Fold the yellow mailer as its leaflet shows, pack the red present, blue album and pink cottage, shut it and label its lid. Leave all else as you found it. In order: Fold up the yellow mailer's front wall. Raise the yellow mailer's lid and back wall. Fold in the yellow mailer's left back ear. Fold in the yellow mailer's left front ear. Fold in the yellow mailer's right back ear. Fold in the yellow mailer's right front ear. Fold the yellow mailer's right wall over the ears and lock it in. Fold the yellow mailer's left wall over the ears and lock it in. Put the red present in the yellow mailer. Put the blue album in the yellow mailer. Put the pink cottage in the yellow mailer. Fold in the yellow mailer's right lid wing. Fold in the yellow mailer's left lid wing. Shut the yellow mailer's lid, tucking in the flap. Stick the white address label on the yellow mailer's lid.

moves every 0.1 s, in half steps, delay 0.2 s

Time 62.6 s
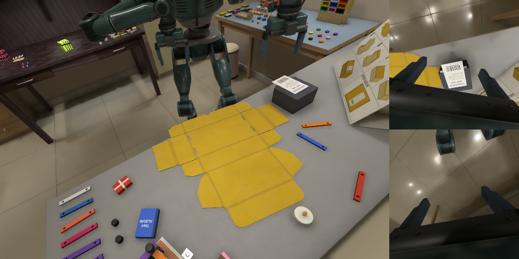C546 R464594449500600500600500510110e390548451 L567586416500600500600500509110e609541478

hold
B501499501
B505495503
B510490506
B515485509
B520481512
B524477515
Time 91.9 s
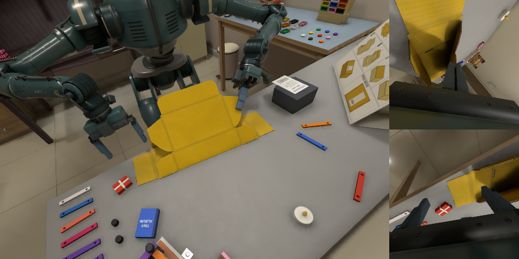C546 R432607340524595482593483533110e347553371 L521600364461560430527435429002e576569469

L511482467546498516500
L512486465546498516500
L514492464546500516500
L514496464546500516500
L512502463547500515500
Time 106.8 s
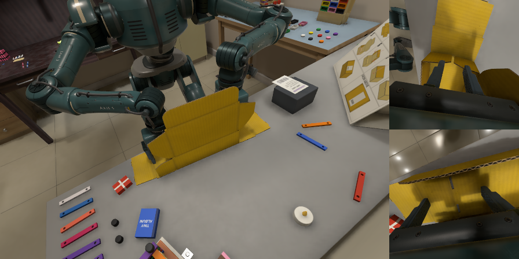C546 R463621341502600499593499538109e389562355 L514608360500600500538500408040e560558420

L497536503
L497544505
L497544505
L497544505
hold
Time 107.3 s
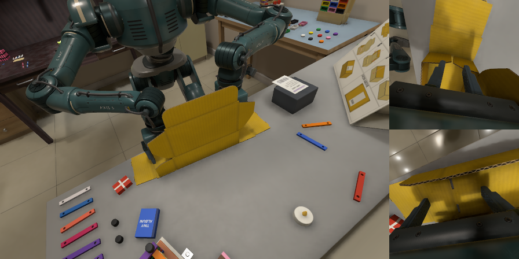C546 R463621341502600499593499538109e389562355 L514608360501600497539497408037e560559420

hold
R491522505502500506460 L498544504
R484502503503500503460 L500544506
R465482493500498494460
R450464480501498483460
R439466466502498469460
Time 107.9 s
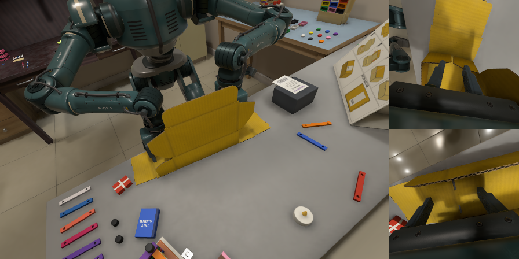C546 R459619341504600500592497538085e384561355 L514608360501600497538497408037e560559420

R435480462504498459460
R449486457509498455460
R469486450512496455460
R496488432514496458465
R519492415517496461500
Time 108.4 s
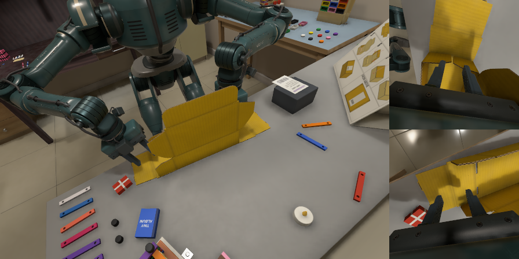C546 R445612330540592505584461539040e359561364 L514608360500600497538497408038e560559420

R545506421515496466500
R560520445511496470500
R556530485499496477500e533526495
R540536521483498486500
R513526542468502494500
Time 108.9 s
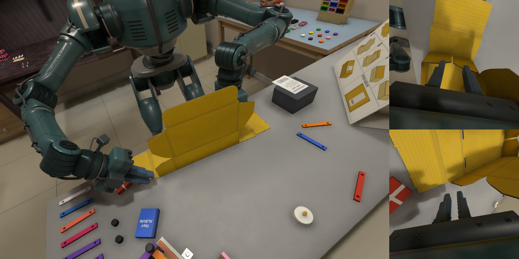C546 R455613315565574515566434537014e370568361 L514608360500600497538497408038e560559420

R492512549459504499500
R494504553459506504500
R506504553464510513500
R525502553474512522500
R537500545485516532500
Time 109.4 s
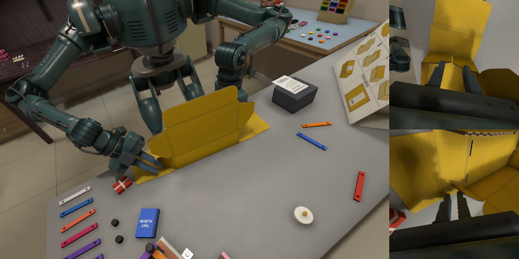C546 R457616330562576483571454554014e355567369 L514608360500600497538497408038e560559420

R543506534488520537500
R545514522486522539500
R553516509486520536500
R557514495487518530500
R554510482490514525500
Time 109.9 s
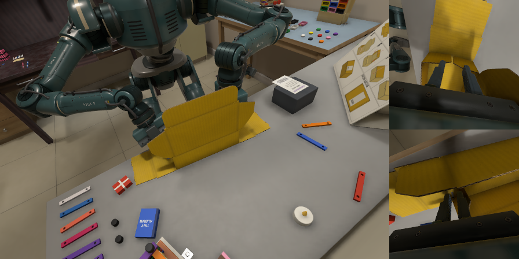C546 R468617337533588465588484545014e375570361 L514608360501600497538497408038e560559420

R541506474493510519500
R524502479496506511500
hold
hold
R500502494500500500500
